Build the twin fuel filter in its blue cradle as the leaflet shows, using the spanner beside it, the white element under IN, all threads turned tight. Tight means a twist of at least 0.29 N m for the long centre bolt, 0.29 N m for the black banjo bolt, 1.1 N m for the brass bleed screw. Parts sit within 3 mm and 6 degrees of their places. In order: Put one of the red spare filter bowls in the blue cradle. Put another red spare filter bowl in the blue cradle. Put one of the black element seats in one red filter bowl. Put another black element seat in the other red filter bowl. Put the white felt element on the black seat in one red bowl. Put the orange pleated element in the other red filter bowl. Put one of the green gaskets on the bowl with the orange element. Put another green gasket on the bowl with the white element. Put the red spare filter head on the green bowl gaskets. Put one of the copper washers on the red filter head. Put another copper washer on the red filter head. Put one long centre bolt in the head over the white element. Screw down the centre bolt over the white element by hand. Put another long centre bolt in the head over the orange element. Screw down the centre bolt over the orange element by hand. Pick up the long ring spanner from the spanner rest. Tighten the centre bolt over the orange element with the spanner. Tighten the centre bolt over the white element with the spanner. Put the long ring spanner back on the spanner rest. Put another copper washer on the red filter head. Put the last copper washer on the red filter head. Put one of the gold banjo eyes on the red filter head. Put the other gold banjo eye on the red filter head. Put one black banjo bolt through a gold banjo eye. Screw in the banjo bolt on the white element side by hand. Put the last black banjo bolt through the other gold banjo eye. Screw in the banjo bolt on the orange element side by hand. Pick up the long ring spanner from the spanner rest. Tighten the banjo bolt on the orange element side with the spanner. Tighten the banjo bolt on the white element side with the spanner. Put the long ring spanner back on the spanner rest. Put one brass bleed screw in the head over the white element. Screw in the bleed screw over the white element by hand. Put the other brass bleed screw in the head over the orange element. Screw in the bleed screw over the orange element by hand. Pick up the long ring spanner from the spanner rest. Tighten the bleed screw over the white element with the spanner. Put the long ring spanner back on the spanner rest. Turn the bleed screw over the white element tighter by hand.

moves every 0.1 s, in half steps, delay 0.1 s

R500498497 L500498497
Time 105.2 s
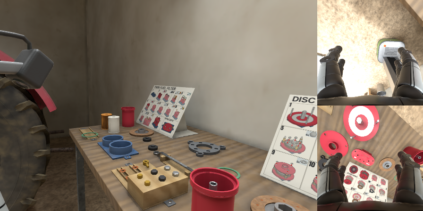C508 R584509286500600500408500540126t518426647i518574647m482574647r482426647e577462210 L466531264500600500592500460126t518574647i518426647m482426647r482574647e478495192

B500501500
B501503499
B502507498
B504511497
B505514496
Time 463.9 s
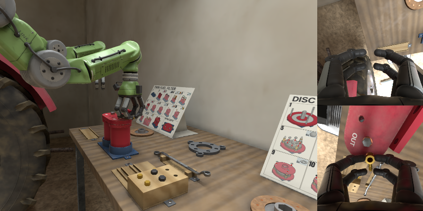C508 R470541430500600500555500584019t518482631i518517631m482513631r482487631e423497371 L406521542500600499533500406015t519515631i518484631m482485631r482516631e371471474

Rm500495500r500505500
Rm500495500r500505500
Rm500497500r500505500
Rt500504499i500497499m500497498r500503498
Rt500506498i500494497m500494496r500505496
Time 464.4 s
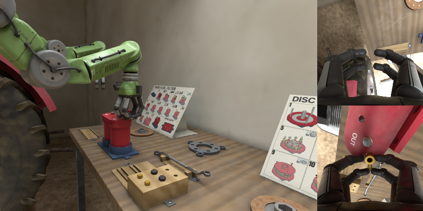C508 R470541430500600500555500584021t518480631i518518631m482509632r482491632e423497371 L406521542500600499533500406015t519515631i518484631m482485631r482516631e371471474

hold
R500498497r500506496
hold
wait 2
R499492498
R499486498
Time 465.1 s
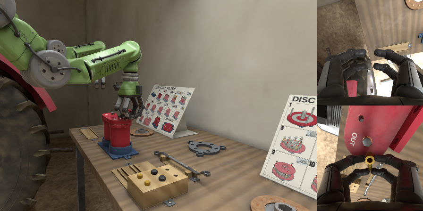C508 R470541430500600500555500584016t518484630i518516630m482509631r482491631e423497372 L406521542500600499533500406015t519515631i518484631m482485631r482516631e371471474

R499478496
R498476497499498498500
R497484500494494492500
R497496502490492487500
R498500501494494489500
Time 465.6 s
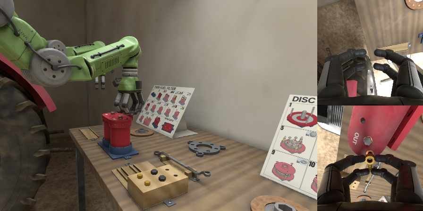C508 R470537430504600498552500585016t518484630i518516630m482509631r482491631e422496373 L406521542500600500533500406015t519515631i518484631m482485631r482516631e371471474

hold
hold
hold
R499512496
R498524497500502500500
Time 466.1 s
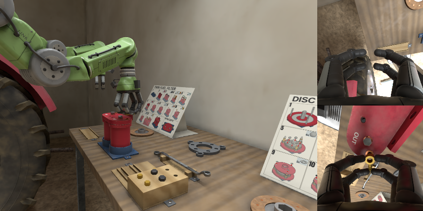C508 R470537431507600496551500586016t518484630i518516630m482509631r482491631e422496373 L406521542500600500533500406015t519515631i518484631m482485631r482516631e371471474

R498522497
R500512497
hold
hold
hold
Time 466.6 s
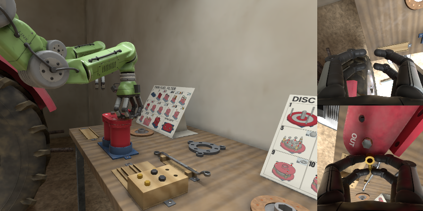C508 R470541431507600496552500586016t518484630i518516630m482509631r482491631e421497372 L406521542500600500533500406015t519515631i518484631m482485631r482516631e371471474

R498502497t500501499i500498499m500497498r500503498
Rt500499500i500499500m500499500r500501500
Ri500501500m500501500r500499500
Rt500498500i500502500m500502500r500498500
Rt500498500i500503500m500503500r500497500
Rt500497500i500503500m500504500r500496500
R500498497t500497501i500505501m500509500r500491500
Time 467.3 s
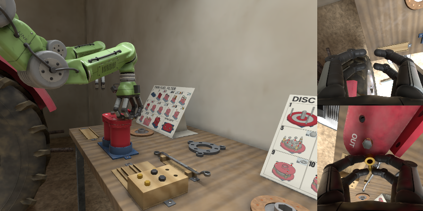C508 R470542431507600496551500586021t518481630i518518630m482511631r482489631e421497372 L406521542500600499533500406015t519515631i518484631m482485631r482516631e371471474

Rt500499501i500503501
Ri500500501
Rm500503499
hold
hold
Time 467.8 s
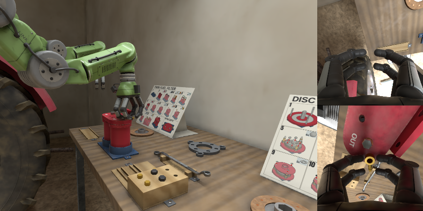C508 R470542431507600496551500586024t518480631i518520631m482520630r482480631e421497372 L406521542500600499533500406015t519515631i518484631m482485631r482516631e371471474

R499494498
R499488498r500500499
R499478496
R499464496
R500466497
hold
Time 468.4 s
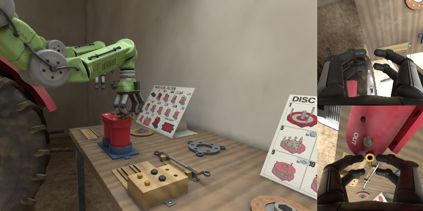C508 R470536431507600496551499586024t518480631i518520631m482520630r482480630e422495373 L406521542500600499533500406015t519515631i518484631m482485631r482516631e371471474

R499496498
hold
hold
R521498464501508502500
R543500431502518503500i500501500m500501500r500499500
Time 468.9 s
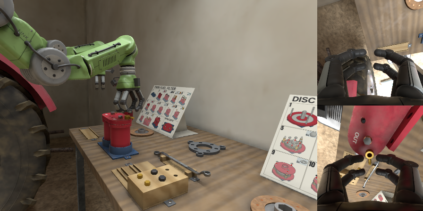C508 R470535430507600496552500586024t518480631i518520631m482520630r482480630e422495372 L406521542500600499533500406015t519515631i518484631m482485631r482516631e371471474

R555516414504522505500
R558532414504522502500t500499500
R557540415504522502500
R553542418502522503500
R551546422502522503500
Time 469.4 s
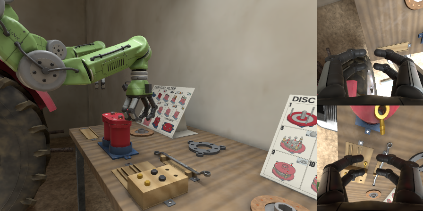C508 R485542409503600499568499574026t518479631i518521631m482521630r482479630e425499362 L406521542500600500533500406015t519515631i518484631m482485631r482516631e371471474

R549550426501520502500r500499500
R543556433501516502500
R535560444501514502500
R527566455500512500500
R520570467502508499500
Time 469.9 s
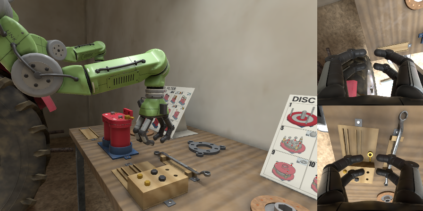C508 R496557392499600500579501562026t518479631i518521631m482521630r482479631e428501357 L406521542500600500533500406015t519515631i518484631m482485631r482516631e371471474

R512572479502506499500
R506566488
R501542494
hold
Rr500499501
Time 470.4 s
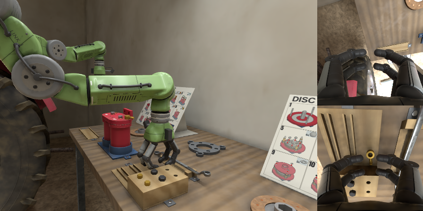C508 R499571389499600500581501559026t518479631i518521631m482521630r482479630e429502357 L405521542500600499533500406015t519515631i518484631m482485631r482516631e371471474

hold
R499504496r500499501
R502518496500496500500
R504530495500494500500r500499501
R504528495
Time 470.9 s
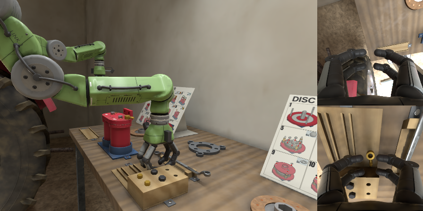C508 R499575389499600499581501559026t518479631i518521631m482521630r482478630e430502357 L405521542500600499533500406015t519515631i518484631m482485631r482516631e371471474

R502522493t500503500i500497500m500497500r500502501
Rt500505500i500494500m500495500r500505500
Rt500505500
Rt500504500i500494500m500495500r500506500
Rt500498499i500499499m500495500
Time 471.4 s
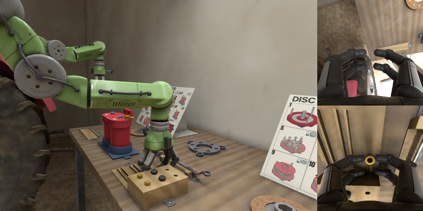C508 R499577389500600499581501559018t518483631i518517631m482517630r482480631e430502357 L405521542500600499533500406015t519515631i518484631m482485631r482516631e371471474

Rt500498499m500495500r500506499
Rm500495500r500506499
Rt500499500m500495500r500506499
Rm500495500r500506499
Rm500495500
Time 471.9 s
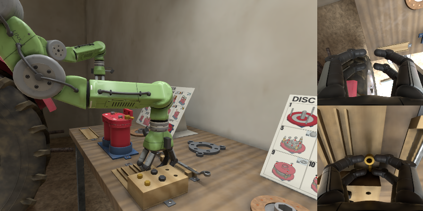C508 R498578389500600499581501559019t518481630i518516630m482510631r482484631e430502357 L405521542500600499533500406015t519515631i518484631m482485631r482516631e371471474

Rm500495500r500506499
hold
Rr500506499
Rt500503500i500499500m500498499r500503499
Rt500505499i500495498m500495497r500506497
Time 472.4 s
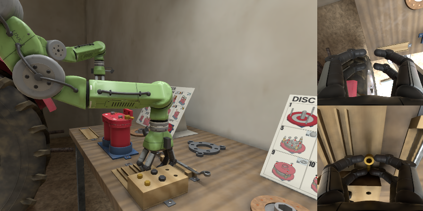C508 R498578389500600499581501559019t518481630i518516630m482505631r482485632e429502357 L405521542500600499533500406015t519515631i518484631m482485631r482516631e371471474

Rt500505498m500495496r500507496
Rt500505498i500494497m500494496
R506500495i500495498
hold
hold
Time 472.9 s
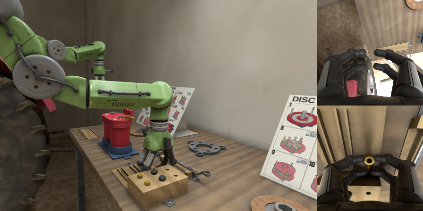C508 R498578389500600499581501559016t518483630i518515630m482505631r482486631e430502357 L405521542500600499533500406015t519515631i518484631m482485631r482516631e371471474

R506494495r500507498
R506488495
R506478495
R506464495
R504434495
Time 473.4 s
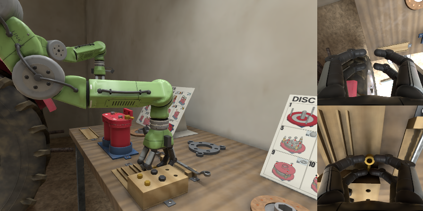C508 R499574389500600500581500559016t518483630i518515630m482506631r482487631e429502356 L406521542500600499533500406015t519515631i518484631m482485631r482516631e371471474

R504404495
R500390497500494500500
R496392505501492502500
R487396520501482502500
R478402534500468503500
